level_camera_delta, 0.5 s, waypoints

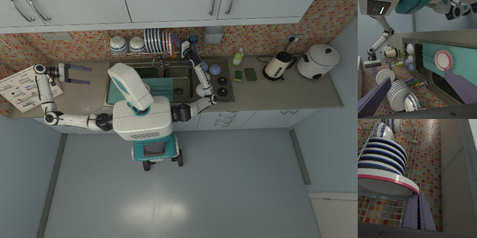R -63 877 1000, -60 -6 80, 1 -100 -7, 3. L -629 952 721, 84 50 18, -49 86 -11, 128. Base. Camera 1350, -2 92 39, 100 2 0

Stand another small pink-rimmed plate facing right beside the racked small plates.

R495517608478501502497 L500500500500500500500 B500500500
